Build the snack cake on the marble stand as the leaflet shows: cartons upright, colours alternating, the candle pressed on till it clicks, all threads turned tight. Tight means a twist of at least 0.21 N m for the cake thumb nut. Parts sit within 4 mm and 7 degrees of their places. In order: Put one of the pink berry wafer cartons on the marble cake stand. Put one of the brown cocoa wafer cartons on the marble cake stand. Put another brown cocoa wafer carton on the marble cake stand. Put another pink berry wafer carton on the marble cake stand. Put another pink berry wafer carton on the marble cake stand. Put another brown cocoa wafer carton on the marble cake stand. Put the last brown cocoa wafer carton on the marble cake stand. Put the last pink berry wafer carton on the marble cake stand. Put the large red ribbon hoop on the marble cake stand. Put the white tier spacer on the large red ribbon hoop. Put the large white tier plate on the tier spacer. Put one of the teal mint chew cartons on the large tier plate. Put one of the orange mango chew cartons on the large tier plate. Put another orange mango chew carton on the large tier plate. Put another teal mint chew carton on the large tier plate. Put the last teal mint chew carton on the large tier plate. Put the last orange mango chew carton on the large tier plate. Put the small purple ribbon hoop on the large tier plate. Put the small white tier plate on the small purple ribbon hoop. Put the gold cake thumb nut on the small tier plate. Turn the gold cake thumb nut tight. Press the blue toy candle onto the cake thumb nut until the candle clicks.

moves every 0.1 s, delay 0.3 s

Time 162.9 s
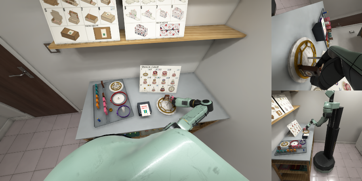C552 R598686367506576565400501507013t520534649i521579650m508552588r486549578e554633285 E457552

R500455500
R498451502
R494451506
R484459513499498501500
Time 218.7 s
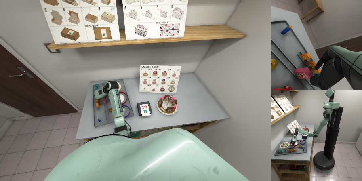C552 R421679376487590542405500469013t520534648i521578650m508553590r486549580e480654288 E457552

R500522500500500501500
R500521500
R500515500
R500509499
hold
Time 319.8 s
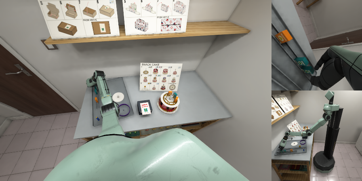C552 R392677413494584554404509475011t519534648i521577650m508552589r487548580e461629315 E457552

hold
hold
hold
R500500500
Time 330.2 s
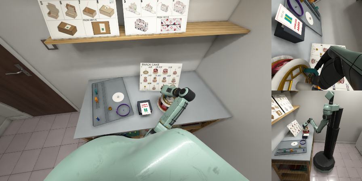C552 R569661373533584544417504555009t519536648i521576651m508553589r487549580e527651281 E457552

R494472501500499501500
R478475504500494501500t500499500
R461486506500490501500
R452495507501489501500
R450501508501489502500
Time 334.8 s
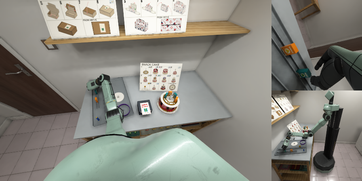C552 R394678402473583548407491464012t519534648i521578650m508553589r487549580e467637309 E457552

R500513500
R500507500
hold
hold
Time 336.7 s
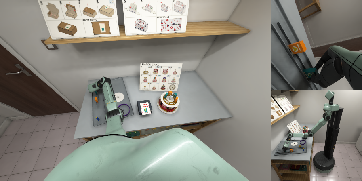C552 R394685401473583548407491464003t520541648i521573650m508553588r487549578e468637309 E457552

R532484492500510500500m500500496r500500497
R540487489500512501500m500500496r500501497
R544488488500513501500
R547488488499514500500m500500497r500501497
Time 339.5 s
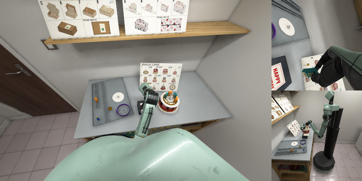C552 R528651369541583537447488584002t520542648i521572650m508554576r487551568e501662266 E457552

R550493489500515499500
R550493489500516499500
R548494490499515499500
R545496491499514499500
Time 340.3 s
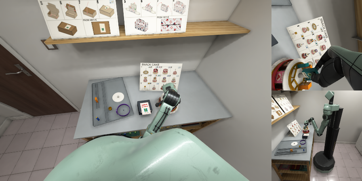C552 R571645359552584516489489599002t520542648i521572650m508554576r487551568e513658272 E457552

hold
hold
hold
hold
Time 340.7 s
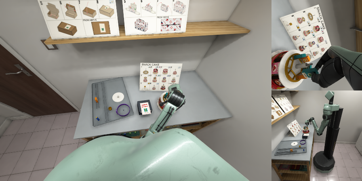C552 R580645357554583511497488599002t519542648i521572650m508554576r487552568e515658272 E457552

R500500499
hold
hold
R500517498501501500500
R499533497501502501500
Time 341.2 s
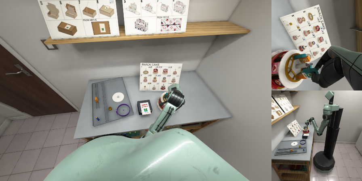C552 R579645357554583511497488599002t519542648i521572650m508554576r487552568e515658272 E457552

R499533498
R499524500
R500518500
R500513500
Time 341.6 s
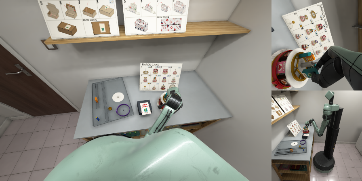C552 R579654356553584511499488599002t519542648i521572650m508554575r487552568e511660268 E457552

R500507499
hold
R500500500
hold
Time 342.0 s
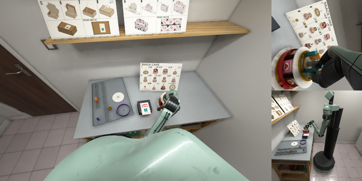C552 R579662356554584511499488599002t519542648i521572650m508554575r487552568e508661264 E457552

Rt501506499i501493498
Rt500502500i500498500
Rt500500499i500501500
Rt500500499
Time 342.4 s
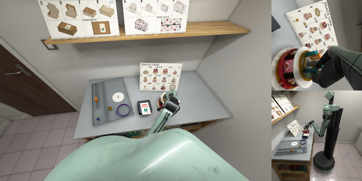C552 R579662356554584511499488599002t519542648i521572650m508554575r487552568e508661263 E457552

Rt500499500i500501500
Rt500499500i500501500
Rt500498500i499502500
Ri500501500
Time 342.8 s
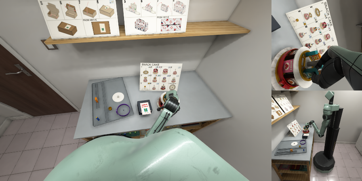C552 R579662356554584511499488599004t519541648i521574650m508554575r487552568e508661263 E457552

Rt501498500m500500502r500499503
Rt501498501m500496505r500497507
Ri500501500m500500506r500497508
R499498500t500497501i499502500m500498506r500499507
R498486500m500501508r500500505
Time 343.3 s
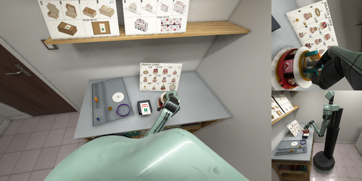C552 R579662356554584511499488599008t519538648i521575650m508554577r487551570e508661263 E457552

R493474501500498500500r500500503
R477477502500493500500
R460486503500488500500m500500503
R450493504500484500500
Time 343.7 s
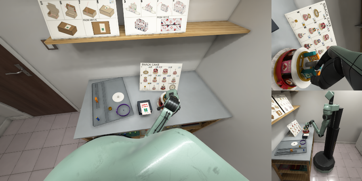C552 R579657356554583512498487599010t519535649i520578650m508552586r487549578e508661264 E457552

R448498505499483500500
R449502505499484501500
R449504505499484501500
R448504505500483501500
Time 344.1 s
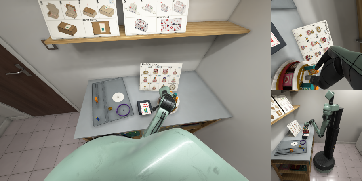C552 R561652358551583522479487597011t519535649i520578650m508552590r487549579e506661264 E457552

R448504504500483501500
R449505504500483500500
R449506505500483500500
R448506506500483501500
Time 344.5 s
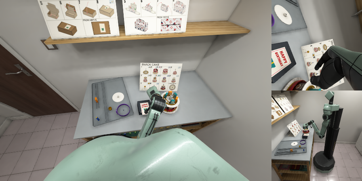C552 R538653361544583533456488589011t519535649i520578650m508552590r487549579e501663260 E457552

R449507505499484501500
R449507505499484501500
R449507505500483501500
R449508505500483501500
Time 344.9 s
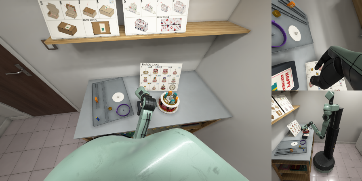C552 R515655363536583543435489576011t519535649i520578650m508552590r487549579e497663256 E457552

R449508505500483500500
R449508506500483501500
R449508506500483501500
R449509505500483501500
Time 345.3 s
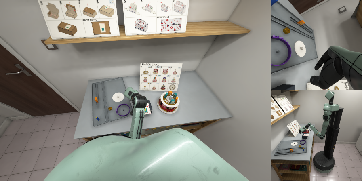C552 R492658365525583549419490558011t519535649i520578650m508552590r487549579e495664256 E457552

R450509505500483501500
R450509506500483501500
R450509506500484500500
R449509506500484500500
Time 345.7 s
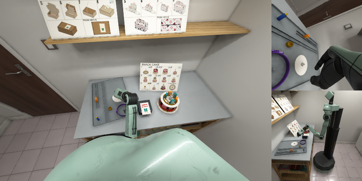C552 R469662368512584554407490536011t519535649i520578650m508552590r487549579e493663259 E457552

R449510506500483501500
R450510506500483501500
R451511506500484501500
R450511506500484501500
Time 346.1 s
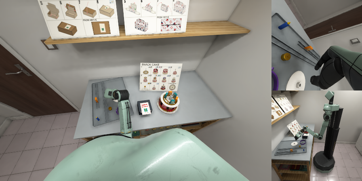C552 R447666371500584555401491512011t519535649i520578650m508552590r487549579e490662266 E457552

R450512506500484501500
R452513506500484500500
R454513505500485500500
R461514505501487501500
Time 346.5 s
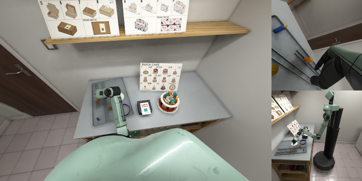C552 R424670373486584553401491488011t519535649i520578650m508552590r487549579e484659275 E457552

R470514504501490501500
R483508502500494501500
R494503500
hold
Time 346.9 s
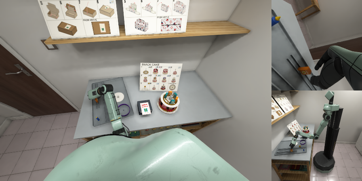C552 R405676375476584550406492468011t519535649i520578650m508552590r487549579e478655284 E457552

hold
hold
hold
hold
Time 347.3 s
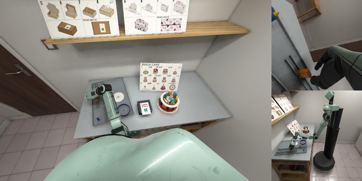C552 R402678376474583549407491465011t519535649i520578650m508552590r487549579e476654286 E457552

R500500501
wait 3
R500509499
R500518499
R500519499
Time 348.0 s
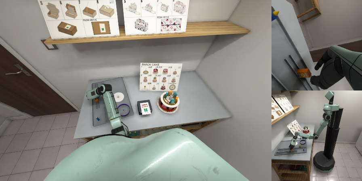C552 R402678376474583549407491465011t519535649i520578650m508552590r487549579e476654286 E457552

R500513500
R500507499
hold
hold
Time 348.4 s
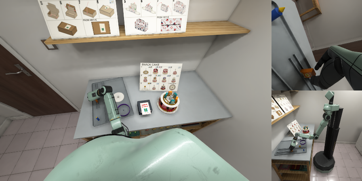C552 R402684376474583549407491465011t519535649i520578650m508552590r487549579e476654285 E457552

R500500500
Rt500503500i500498500
Rt501506500i501495500
Rt500506500
Rt500506500i501495500
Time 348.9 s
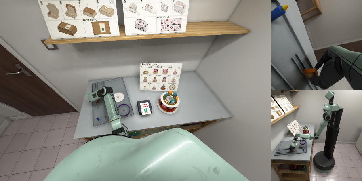C552 R402685376474583549407491465011t519535649i520578650m508552590r487549579e476655285 E457552

Rt500505500i501495500
Rt500503499i500497499m500500499
Rt501506497i501493497m500500497r500500498
Rt501510496i501490496m500499496r500500496
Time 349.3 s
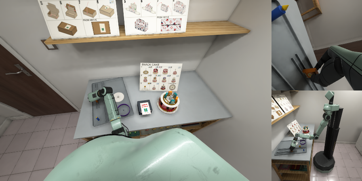C552 R402685376474583549407491465003t519541649i521573651m508552590r487549579e476655285 E457552

R501498500500501500500m500500496
R507489499500504500500i501492498m500500496r500500497
R514481499500507500500m500500496r500500497
R523481498500512500500m500500496r500500497
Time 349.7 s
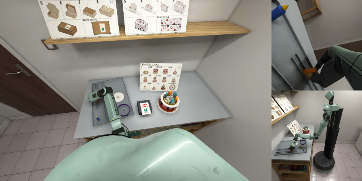C552 R402685375474583549407491465001t519541648i521571650m508552586r487549576e476655285 E457552

R530485497500516500500m500500496r500501497
R533489496500517500500m500500496r500501497
R533490497500518500500
R533490497500518500500i501491497m500501497r500501497
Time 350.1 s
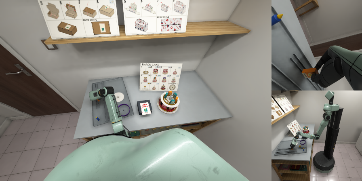C552 R410678375481583552403491479001t519542648i521572650m508552581r487549573e479657281 E457552

R533490497500518500500
R534491497500518499500
R534491497500518499500m500501499r500501499
R533491498500518500500
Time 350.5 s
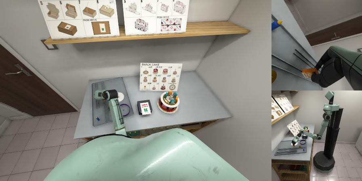C552 R426674374495583555401490506002t519542648i521572650m509553577r487550569e484660271 E457552

R533491498500518500500
R533491498500518499500
R533492498500518499500
R533491498500518499500
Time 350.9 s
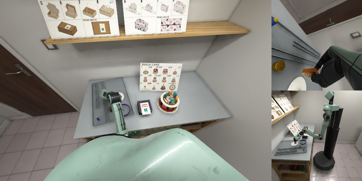C552 R442669373509584554406490532002t519542648i521572650m509554576r487551568e487662264 E457552

R534492498500518499500
R534492498500519499500
R533491498500519499500
R533492499500518499500
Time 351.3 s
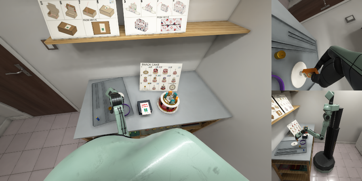C552 R457665371524584549418490557002t519542648i521572650m509554576r487551568e489663259 E457552

R534492499501518499500
R534492498500518499500
R534492498500518500500
R534492499500518500500
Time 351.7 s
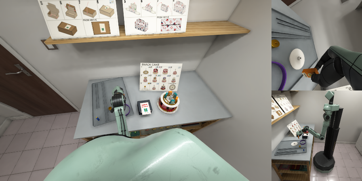C552 R473662370537584541437490577002t519542648i521572650m509554576r487551568e490663257 E457552

R534492500500518499500
R534492500500518499500
R534492500500518499500
R534492499500518499500
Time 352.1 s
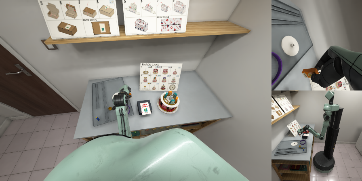C552 R489658369546584530461489591002t519542648i521572650m509554576r487551568e490663258 E457552

R534492499500518499500
R535492500500518499500
R535493500499518499500
R535493499499518499500
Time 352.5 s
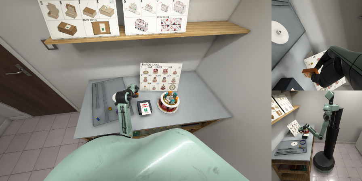C552 R504655368552584517487489598002t519542648i521572650m509554576r487551568e490663263 E457552

R535493499500518499500
R535492500500518499500
R535492500500518499500
R535493500500518499500
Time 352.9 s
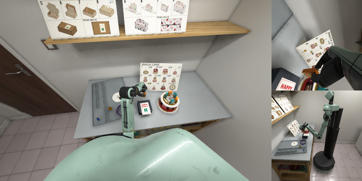C552 R520651367555584501514489598002t519542648i521572650m509554576r487551568e491661270 E457552

R535493500500518499500
R536493500500518499500
R536494499499518500500
R536494499499518500500
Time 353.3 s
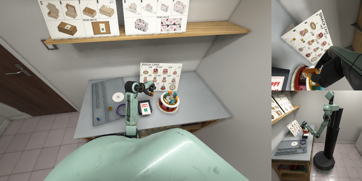C552 R536648366553584487541488590002t519542648i521572650m509554576r487551568e494658279 E457552

R536494500500518499500
R536495500500517499500
R535496499500517499500
R534499499500517499500
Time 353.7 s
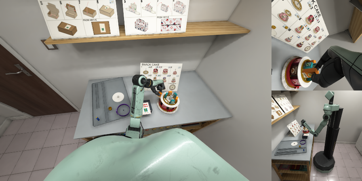C552 R552646365547584472565489576002t519542648i521572650m509554576r487551568e498654289 E457552

R531502499500515499500
R519501499500508499500
hold
hold
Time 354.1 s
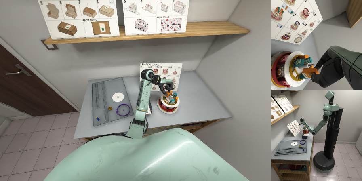C552 R567645364538583460582489556002t519542648i521572650m509554576r487551568e505649298 E457552

hold
R500500500500500500500
hold
R500510500500501501500
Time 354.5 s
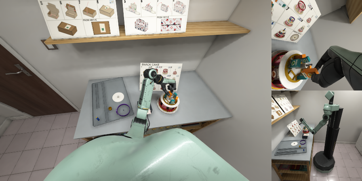C552 R570645364537583459584488552002t519542648i521572650m509554576r487551568e507647300 E457552

R498526499500502501500
R498533499
R499529499500500501500
R500522500
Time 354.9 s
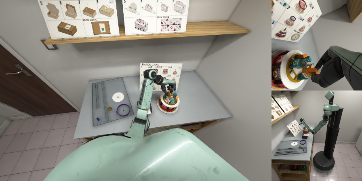C552 R570648364536584458585489551002t519542648i521572650m509554576r487551568e507647299 E457552

R500516500
R499510500
R499504500
hold
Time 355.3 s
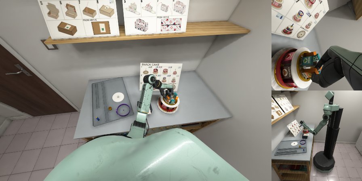C552 R569660363535584458586490551002t519542648i521572650m509554576r487551568e506650294 E457552

hold
R501501498500497500500
R501501497500494500500
R501500497500495500500
hold
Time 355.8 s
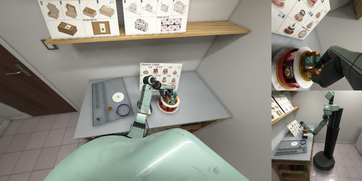C552 R569662363535584458586490551002t519542648i521572650m509554576r487551568e505651294 E457552

hold
Rt502509497
Rt502507498i501493498
Rt500502499i500498499
